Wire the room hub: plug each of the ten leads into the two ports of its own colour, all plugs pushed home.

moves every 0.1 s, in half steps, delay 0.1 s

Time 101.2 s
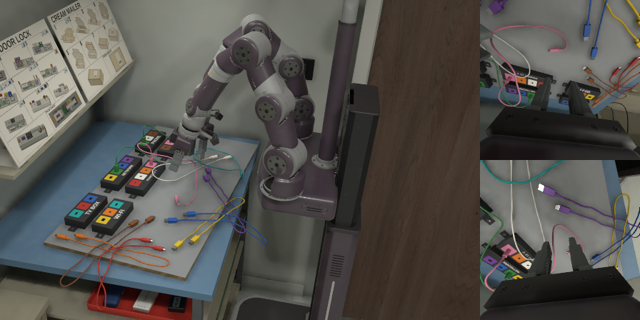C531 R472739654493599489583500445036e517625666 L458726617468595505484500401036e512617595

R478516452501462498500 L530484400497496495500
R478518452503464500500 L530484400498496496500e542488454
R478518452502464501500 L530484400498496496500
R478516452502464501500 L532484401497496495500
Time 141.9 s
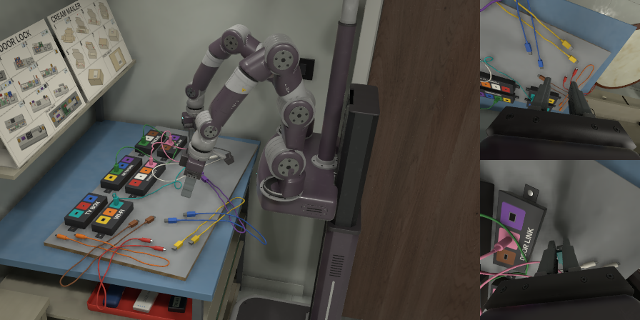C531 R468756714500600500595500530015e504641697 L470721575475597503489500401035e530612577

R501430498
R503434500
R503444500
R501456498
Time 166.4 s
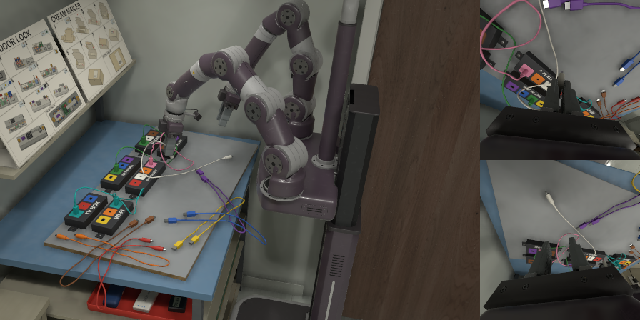C531 R493723695470595495514500401035e548613677 L447732650483598495529500404012e499635616

R509490521501536496500 L457496498497530519500
R509492518500534494500 L457496498499530517500
R509492518500534494500 L457496498499530517500
R510492519500534494500 L459496499500528518500
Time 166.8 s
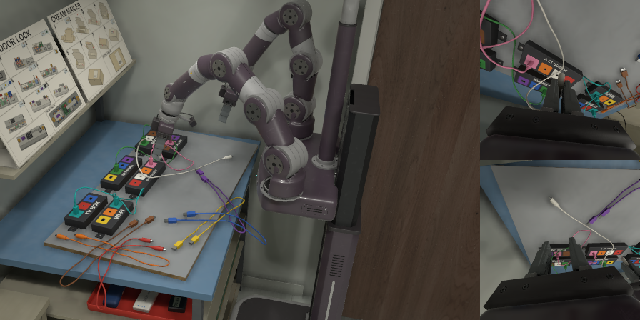C531 R495722700474596503487500401035e550612676 L437732650470595498506500400012e497636615

R508494515501528496500 L460496500502528520500
R503496505501514498500 L459498499503530518500
L459510499504530517500
R501498498 L459530499504528517500
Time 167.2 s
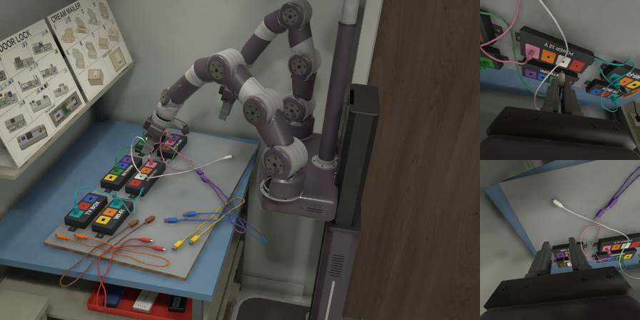C531 R496721703477597507472500404035e550612676 L428732650458590508483500401012e496636613

L472544499504520514500
Re500502500 L487546500502510507500e477524509
L501534498
L503516500
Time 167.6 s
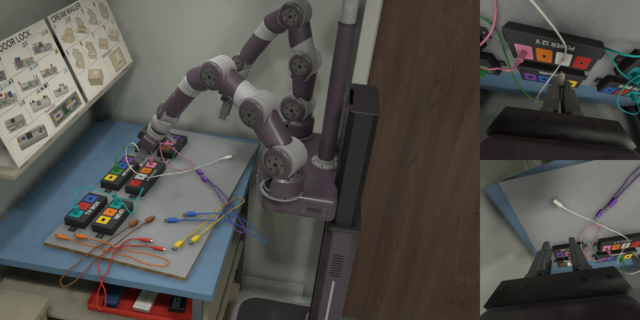C531 R496721703477597507472501404035e550612676 L422741650453587515471500404012e490641613

hold
L503500497
hold
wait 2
L503508497500500503490
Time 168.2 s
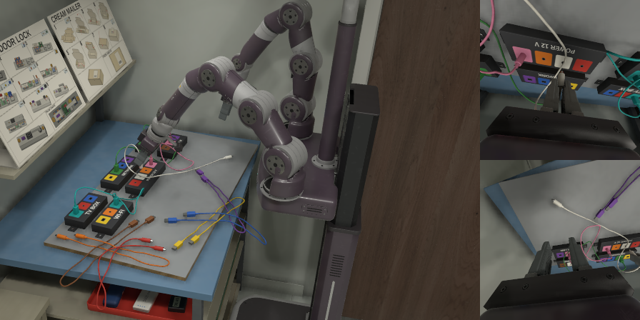C531 R496721703477597507472501404035e550612676 L422743651453587515471500404012e489643614

L503520497502500507500
R503498497 L501522498502500507500
L503522497500500506500
L503518497502500504500
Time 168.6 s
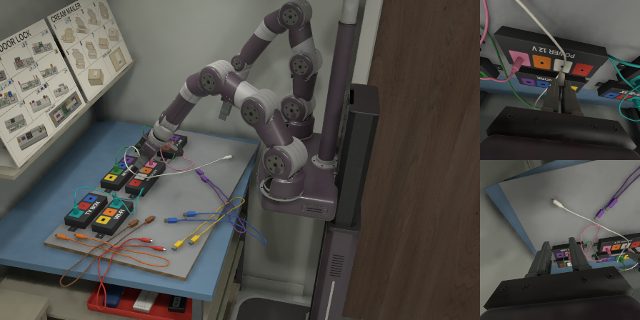C531 R496721702477597507472501404035e550612676 L422746650450585515471500404011e490646614

L503512497
L503508497
L501506498
L501506498
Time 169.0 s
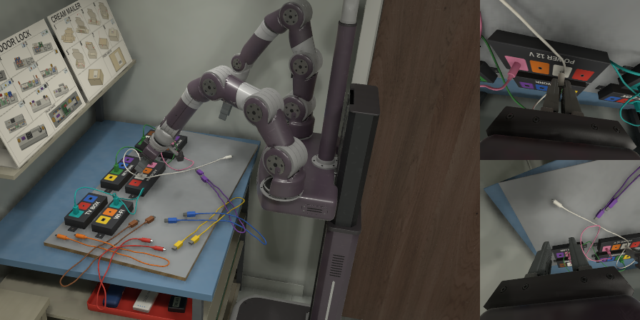C531 R496721702477597507472501404035e550612676 L422750650448584516471500404012e490650614

L501506498
L501506498
hold
hold
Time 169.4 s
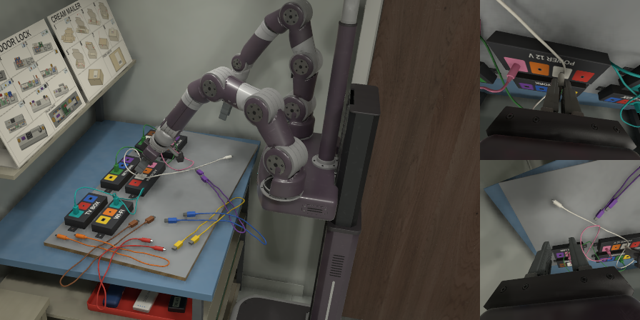C531 R496721702477597507472501404035e550612676 L422750650448584516471500404011e490651614

L501510498
L503516497498500499500
L505524497498500496500
L508534494498500493500
L509538492
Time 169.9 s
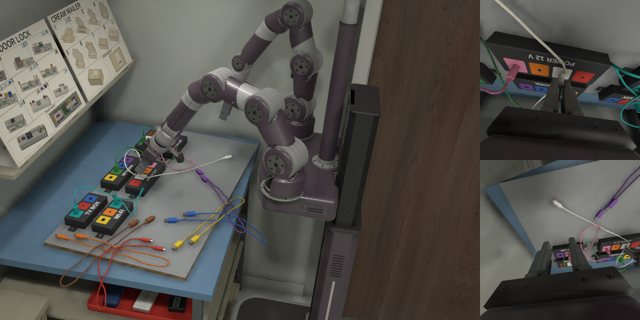C531 R496721702477597507472501404035e550612676 L422751650448584515471499404011e490651614

L511538491498500493500
hold
L509530492
L505520494500500494500
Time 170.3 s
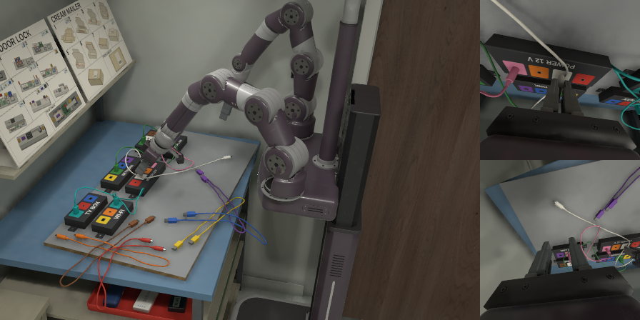C531 R496721702476597507472501404035e550612676 L423752650448584515471499404011e490652614

L504514495500500497500
L504512495
hold
hold
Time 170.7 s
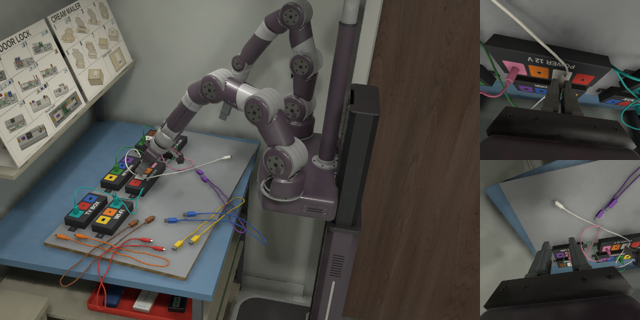C531 R496721702477597507472501404035e550612676 L423752650448584515471499404011e490652614

R501516496498486496500 L503504497501500498510
R504536493498472490500 L503498497
R505544491499468489500 L507482498
R508542491499468489500 L518468494500500500500
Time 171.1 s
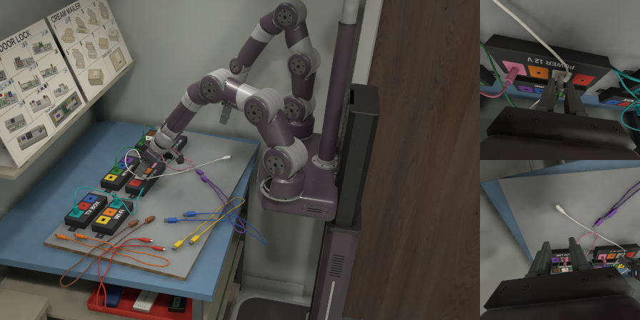C531 R496726702481598503485500401035e546613679 L423752650448584516471500404021e490652614

R511542491499468489500 L530442489
R511542491501468490500 L540422484
R508542491501468490500 L543418474498498499500
R506542492501468490500 L543426458498498496515
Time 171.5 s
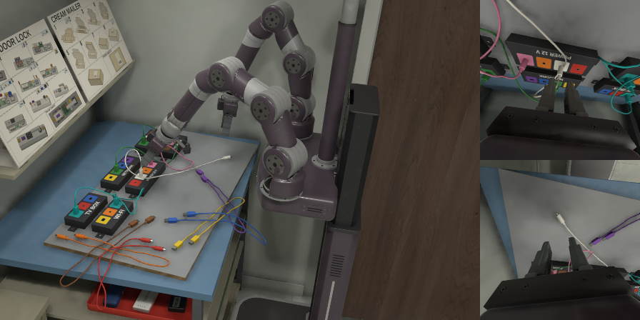C531 R498736700489599499510500401035e536617684 L430738648448584516471500404021e497641611

R505542494503468490500 L545446438499496492500
R506544492503470490500 L549464421498494490500
R506546492505470491500 L550478411496492489500
R508550494505470491500 L549486408496492486500
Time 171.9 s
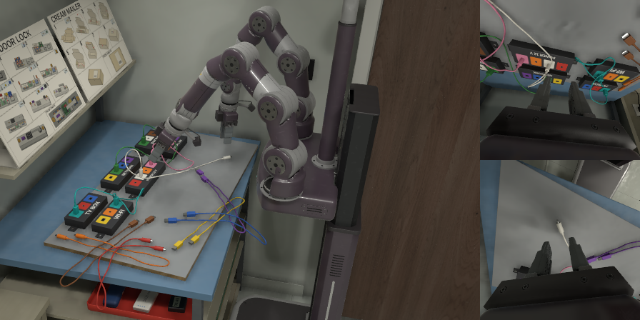C531 R499746699497600499534500406035e526623687 L439727634452587513474500403036e505627602

R505552497502478494500 L548490407496494486500
R504550498503486497500 L548490407495494488500
R501530498 L549490408496492489500
R503508497 L549490408498492487500
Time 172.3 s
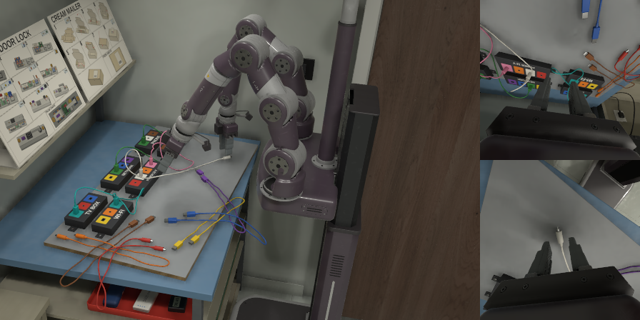C531 R500757698502600501548500412035e516631690 L450725614459591509478500402036e511618592

L549488405496492486500
R503498500500500500500 L549488405496492486500e542486463
L548488407498492487500
L548488407498494487500
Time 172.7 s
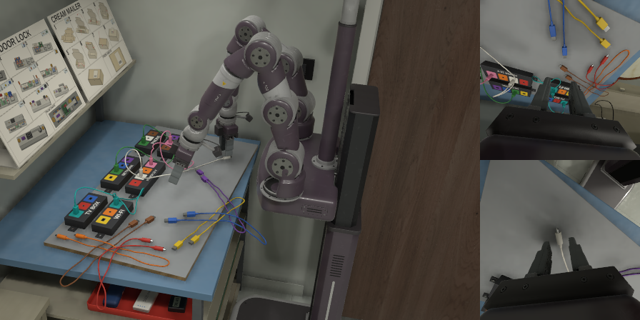C531 R500758698502600501548500412035e515632690 L460723594468594506484501401036e519614583

L547488408498494487500
L546490415496492489500
L530494447
L513498479498498496500
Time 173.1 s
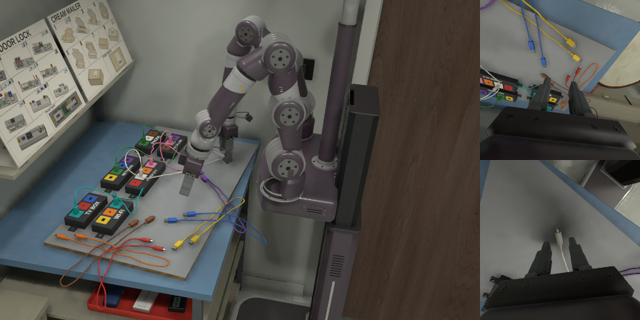C531 R500758698502600501548500412035e515632690 L470721576475597504489501401036e528612578

hold
hold
hold
hold
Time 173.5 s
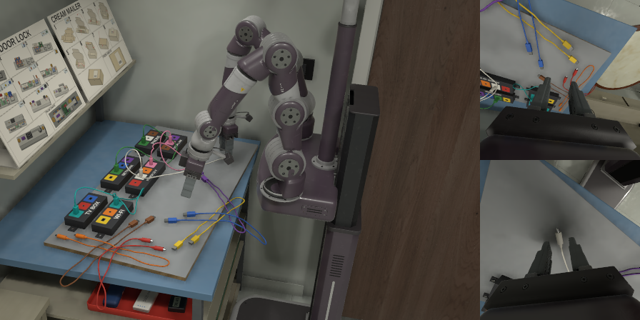C531 R500758698502600501548500412035e515632690 L470721575476597503489501401036e529612577

R504512501502500501486
R507526504500502503500 L501498498
R506530505
R505528504
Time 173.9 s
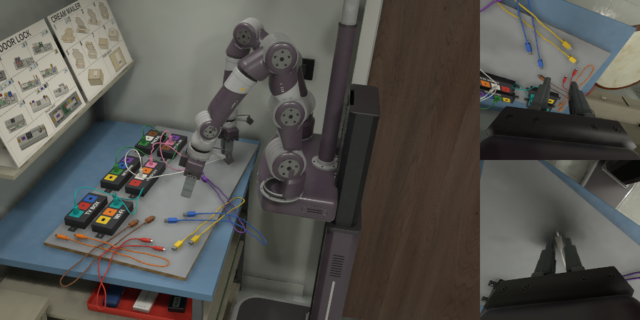C531 R501762699501600501547500412021e513635692 L470720574476597503489501401036e529612577

R503520500
R503510500
hold
R502500501500500500478
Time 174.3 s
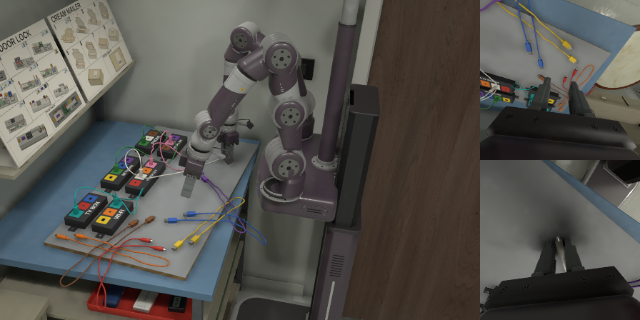C531 R501765699501600501547500412021e511639693 L470720574476597503489501401036e529612577

hold
hold
hold
hold
hold
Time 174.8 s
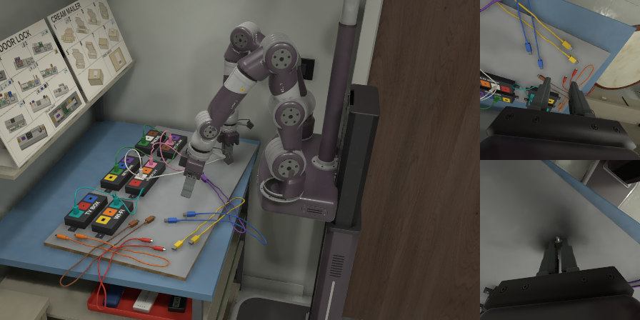C531 R501765699501600501547500412011e511639694 L470720574476597503489501401036e529612577

R500486500500500500505
R502468501
R503452503500488500500
R503444503500476500500
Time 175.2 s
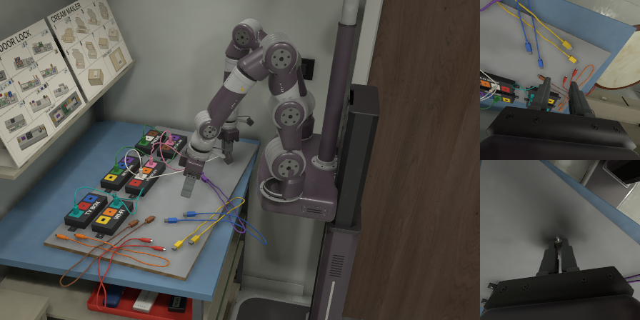C531 R501761699501600501548500412012e513636693 L470720575476597503489501401036e529612577

R505458504500470500500
R505482507500466500500
R502496510500462500500
R501500508500462500500
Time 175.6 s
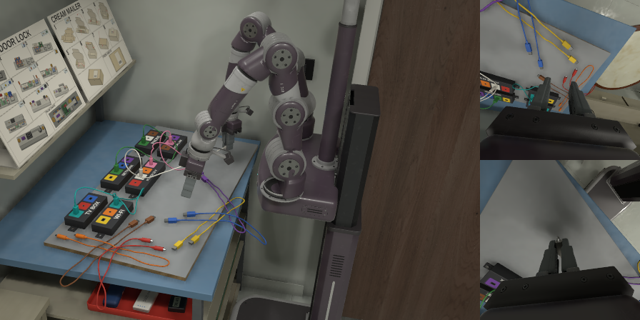C531 R501754701500600501568501427012e519629691 L470720574476597503489501401036e529612577

R502498507500464500500
R504498508500464500500
R504500508500464500500
R502500507500464500500
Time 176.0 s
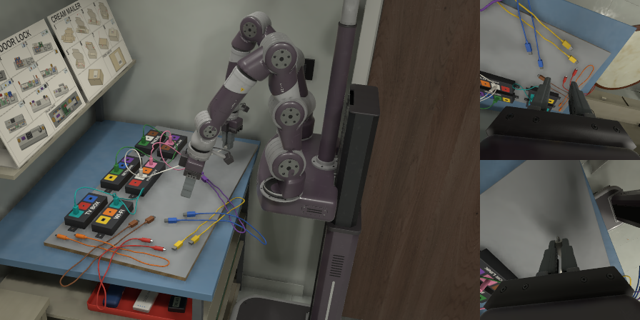C531 R501754702500600500586500449012e519629693 L470720574476597503489501401036e529612577

R504504508500462500500
R504514508502464501500
R505538507502470501500
R506556505501476498500
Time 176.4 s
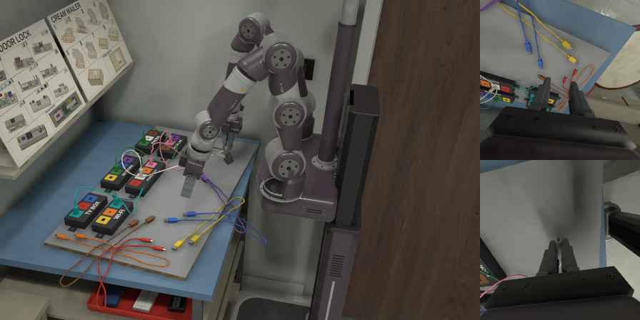C531 R501757704499600500597501474012e518631694 L470720574476597503489501401036e529612577

R505546504501486498500
R504524501
R503508500
hold
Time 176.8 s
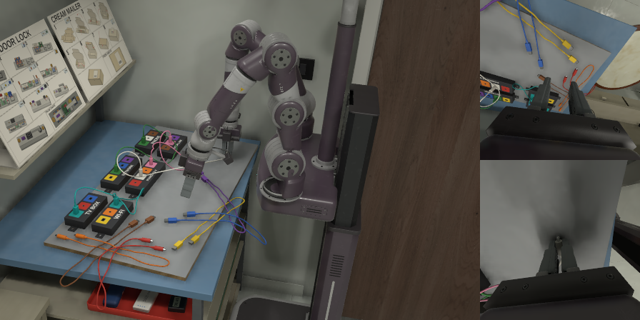C531 R501765705500600500598500483012e512638698 L470721575476597503489501401036e529612577

hold
hold
R504500501500500500510
R506500500500500500509
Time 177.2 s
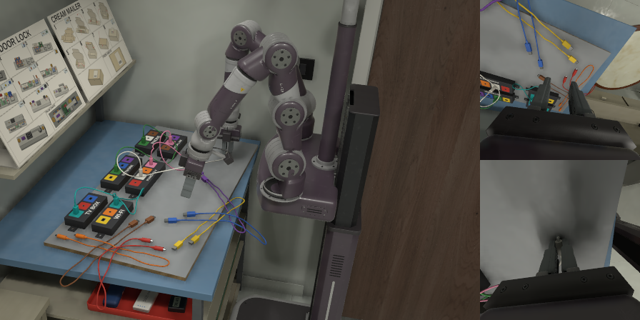C531 R501765705500600500598500483012e512639698 L470721574476597503489501401036e529612577

hold
R501498498
R500494500
R500474500
